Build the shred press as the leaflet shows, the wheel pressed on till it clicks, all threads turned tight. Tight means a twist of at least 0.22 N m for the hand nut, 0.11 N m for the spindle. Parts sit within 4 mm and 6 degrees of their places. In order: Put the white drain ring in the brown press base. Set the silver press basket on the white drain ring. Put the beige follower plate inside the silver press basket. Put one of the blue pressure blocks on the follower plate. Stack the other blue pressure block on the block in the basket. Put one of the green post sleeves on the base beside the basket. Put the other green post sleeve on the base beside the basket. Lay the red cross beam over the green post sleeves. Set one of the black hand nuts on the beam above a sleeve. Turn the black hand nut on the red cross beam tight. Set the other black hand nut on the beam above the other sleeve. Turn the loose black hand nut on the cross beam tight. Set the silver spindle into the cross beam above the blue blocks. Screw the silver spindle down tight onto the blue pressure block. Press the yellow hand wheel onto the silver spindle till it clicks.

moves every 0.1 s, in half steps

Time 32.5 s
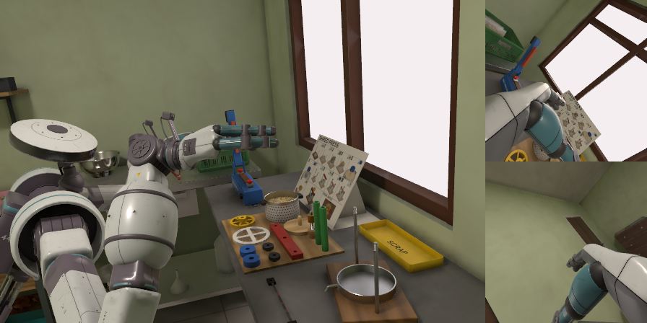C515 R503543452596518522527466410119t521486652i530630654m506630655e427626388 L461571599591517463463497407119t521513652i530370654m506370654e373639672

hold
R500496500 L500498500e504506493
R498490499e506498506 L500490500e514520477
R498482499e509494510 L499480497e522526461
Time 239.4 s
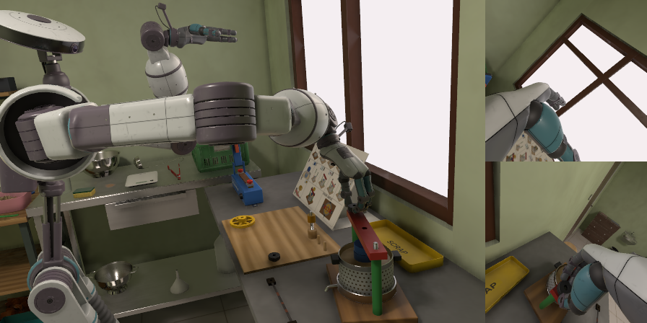C515 R564604498501600501527501404026t520534653i534582654m509581654e488523432 L486476609592517465465497406119t521514652i530370654m506370654e425571648

R500502500499606504500e535496596
R501502498499602504500e530466597
R501502498499590504500t503518495m500494498e522460586
R501502498499568504500e514482560
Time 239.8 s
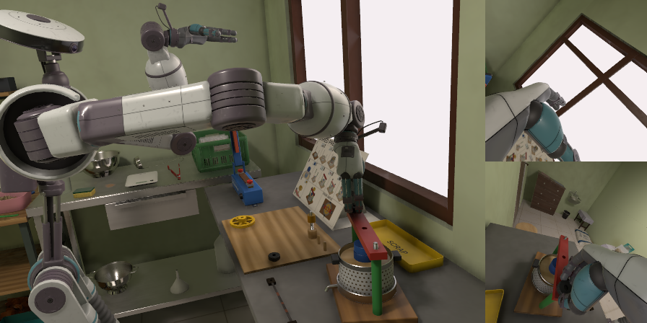C515 R564604498501600500465501406026t520535653i534581654m509580654e494519451 L486476609592517465465497406119t521514652i530370654m506370654e425572648

R501502498499536502500
hold
hold
hold
Rt503510498i499496499m500496499
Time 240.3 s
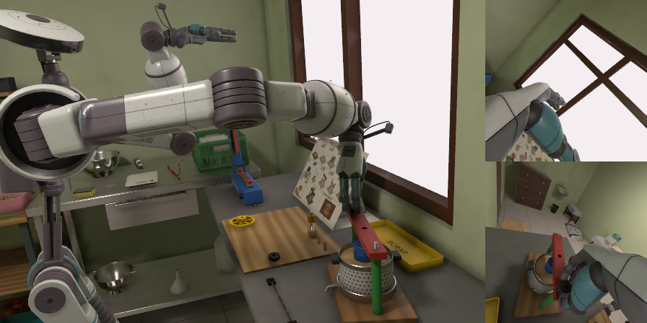C515 R564604498501600500451500413026t520535653i534582654m509581654e494519454 L486476609592517465465497407119t521514652i530370654m506370654e425572648

R499500497t500502500i500499500m500499500
Rt500499500i500501500m500501500
hold
Rt500500499i500501500m500501500
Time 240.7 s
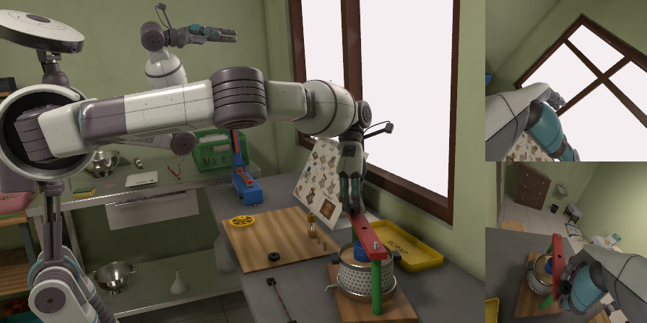C515 R564604498501600499451500413029t519533654i534583654m509582654e494519454 L486476609592517465465497407119t521514652i530370654m506370654e425572648

Ri500502500m500501500
Rt501497500i500505500m500504500
Rt502493500i500507500m500507500
R500500500t502492500
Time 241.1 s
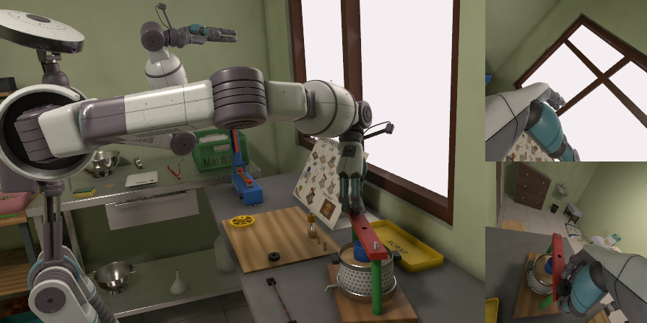C515 R564604498500600500451500413040t520528653i534589654m509588654e494519454 L486476609592517465465497407119t521514652i530370654m506370654e425572648

Rt501496500i500502501
Rt501500500
hold
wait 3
R500496500
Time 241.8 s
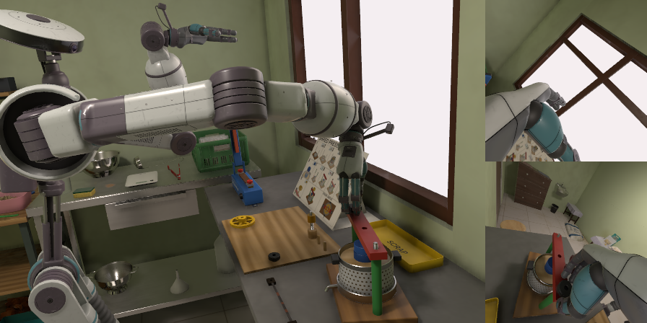C515 R564604498500600500451500413043t521526653i534590655m509590654e494519454 L486476609592517465465497407119t521514652i530370654m506370654e425572648

R500494500500490500500
R500494500500460500500
R500496500500432500500e488472462
R498496499500410500500
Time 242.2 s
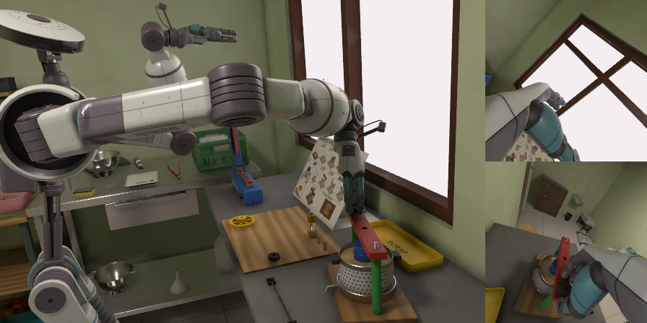C515 R565603498500600500476500403043t521526653i534590655m509590654e493516450 L487476609592517465464497407119t521514652i530370654m506370654e425572648

R498496499499398497500e475466430
R498498499499394497500
R498498499501394498500e461482409
R498498499500396500500
